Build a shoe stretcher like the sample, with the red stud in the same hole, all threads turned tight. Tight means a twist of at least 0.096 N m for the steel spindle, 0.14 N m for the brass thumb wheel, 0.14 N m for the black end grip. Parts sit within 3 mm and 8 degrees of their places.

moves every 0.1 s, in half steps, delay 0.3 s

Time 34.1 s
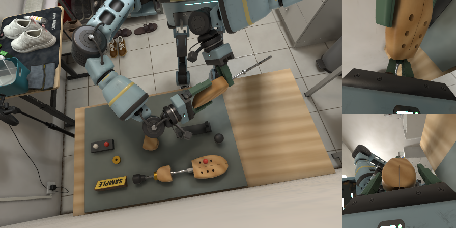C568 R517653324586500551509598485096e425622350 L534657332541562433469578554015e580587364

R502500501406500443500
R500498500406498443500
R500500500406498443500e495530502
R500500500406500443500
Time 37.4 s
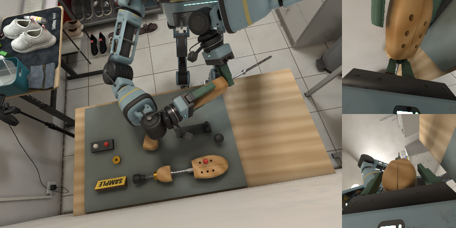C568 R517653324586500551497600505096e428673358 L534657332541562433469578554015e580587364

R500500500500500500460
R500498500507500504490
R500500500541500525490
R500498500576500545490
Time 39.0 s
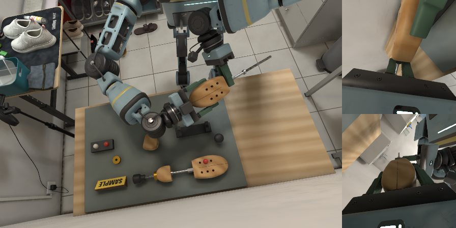C568 R517653324586499551456451575077e419657354 L534657332541562433468579552015e580587364

R501500498593502559500
R501500498593502559500
R501502498593502559500
R499502497593500556500e503462495
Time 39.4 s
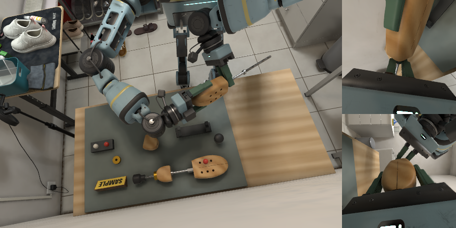C568 R517653324586499551493401510077e418649353 L534657332542562433468579553015e579587364

R499502497593500556500
R501502498593500559500
R500502500593500559500
R498502499593500559500
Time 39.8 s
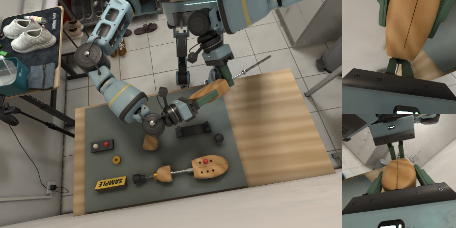C568 R517653324586499551529418450077e418642352 L534657332542562433468579553015e579587364

R498502499593500559500e512458495
R500504500592500558500
R500504500592500558500
R498502499593500559500
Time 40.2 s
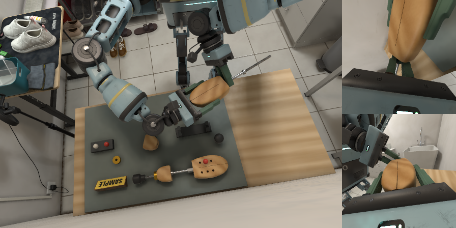C568 R517653324586499551551499414077e419634351 L533657332541562433469578553015e579587364

R498502499593500559500
R497502501594500557500e518464496
R497502501594500557500
R497502501587500553500
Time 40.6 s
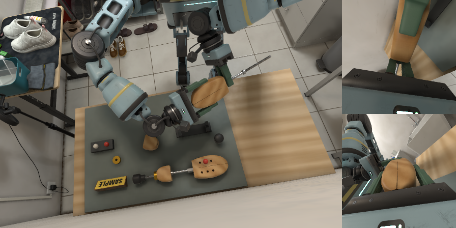C568 R518653324586499551535573442077e422627350 L533657332541562433469578554015e579587364

R498502499553500534500
R498500499518500514500
hold
hold
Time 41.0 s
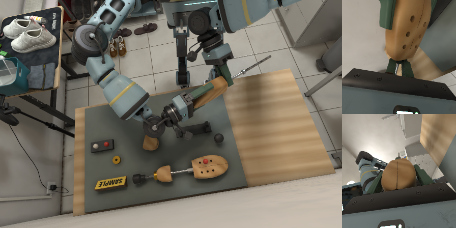C568 R518653324586499550500600502077e426620349 L533657332540562433469578554015e579587364

R499502502498500499519
hold
hold
L500498500
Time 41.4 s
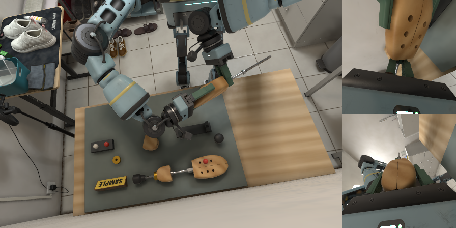C568 R518653324586500550497600506077e427619349 L533657332540562433469578553015e579587364

R500498500493500496500
R500498500461498476500
R500500500424498455500e486522502
R500502500409500445500
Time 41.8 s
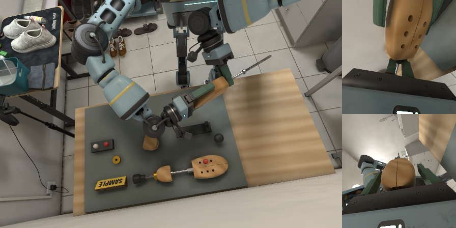C568 R518653324586500550497600505096e426619349 L534657332541562433469579553015e579587364

R502500501406500443500
R502500501406500443500e485528503
R500500500406500443500
R500500500406500443500
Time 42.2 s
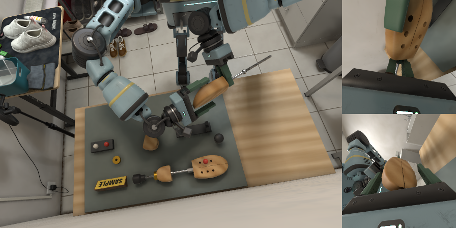C568 R518653324586500551529583452096e424623350 L534657332541562433469579553015e579587364

R500500500406498443500
R500498500406498443500e491530504
R500500500406500443500
R501500503407500444500
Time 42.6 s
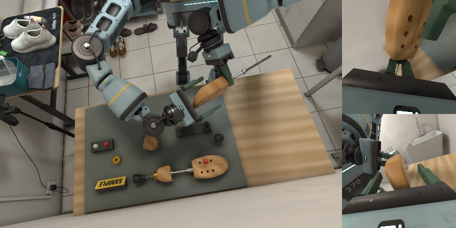C568 R518653324586500550549524416096e421631350 L534657332541562433469579553015e579587364

R502500501407500444500
R500500500406500443500e495530504
R500500500406500443500
R500498500406498443500
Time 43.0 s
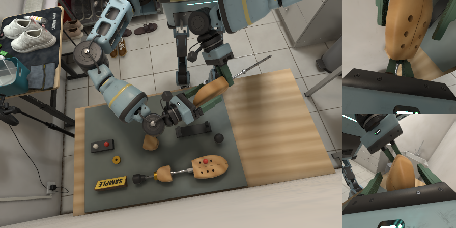C568 R518653324586500551539436434096e419639351 L534657332541562433469579553015e579587364

R500500500406498443500
R502500501406500443500e502532505
R502500501407500444500
R500498500407498444500
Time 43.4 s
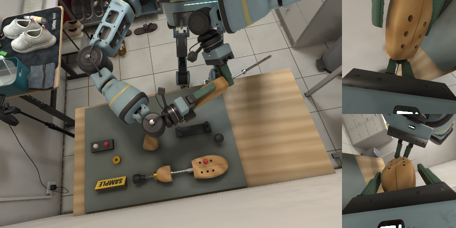C568 R517653324586500551501400498096e418646352 L534657332541562433469579553015e579587364

R500500500407498441500e509534505
R500500500408500442500
R502500501406500443500
R502500501407500444500
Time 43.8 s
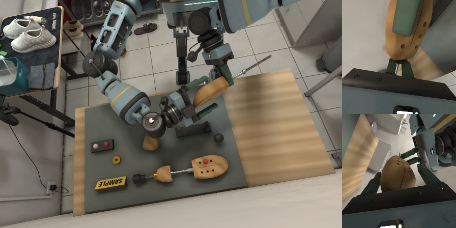C568 R518653324586500551463431562096e419654354 L534657332541562433469579553015e579587364

R500500500406498443500e511528505
R500500500406498443500
R500498500406500443500
R500500500407500444500
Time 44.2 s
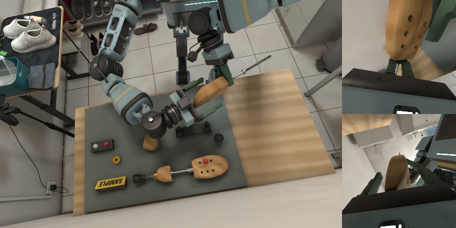C568 R518653324586500550450507586096e421661355 L534657332541562433469579553015e579587364

R502500501407500444500e517526506
R500500500406500443500
R499498502412498448500
R500500500445500467500
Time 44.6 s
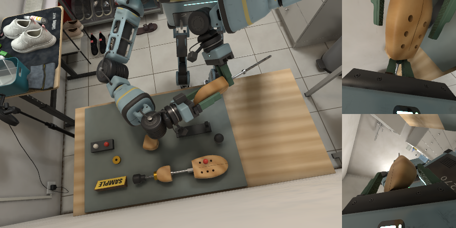C568 R518653324586500551469579553096e425668356 L534657332541562433469579553015e579587364

R500500500481500488500
R500500500
hold
R500500500500500500460
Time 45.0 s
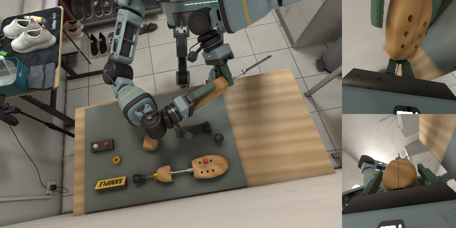C568 R517653324586500550497600505096e428673358 L534657332541562433469579553015e579587364

R500500500500500500460
R500500500500500500460
R500500500500500500460
R502498501500500500490
R502498501500500500490
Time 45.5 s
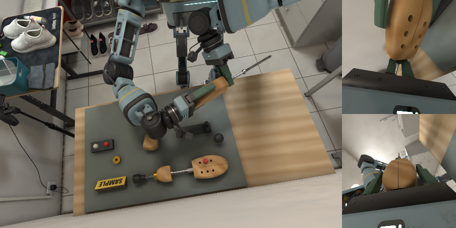C568 R517653324586500551497600505081e428673358 L534657332541562433469579553015e579587364

R500498500507500504490
R500498500540500523500
R499500502576500545500 L500500500500500500500
R501498503591502555500e477468493
R502498501594502557500
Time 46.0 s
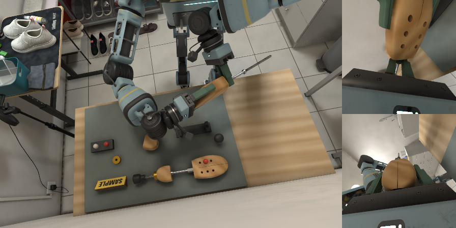C568 R518653324586500551496600507077e428673358 L534657332541562433468579553015e580587364

R502498501595502555500
R500498500595502555500
R500498500594502557500e481466493
R500498500593502556500
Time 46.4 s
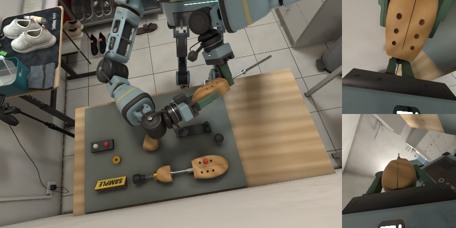C568 R518654324586500551462568563077e424667356 L534656332540562432468579553015e580587364

R503498499594502557500 L499500502
R503498499594502557500e489464495
R501498498594504557500
R501500498593504559500
